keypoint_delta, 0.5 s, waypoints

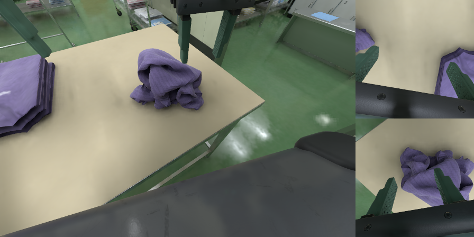R 47 134 239, -1 100 7, -96 0 -26, 60. L -279 105 185, 0 100 0, -97 0 -26, 110. Base. Head -15 58. Camera 1142, 0 85 53, 100 0 0

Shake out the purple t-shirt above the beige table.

R452561488497498514497498514 L500500500
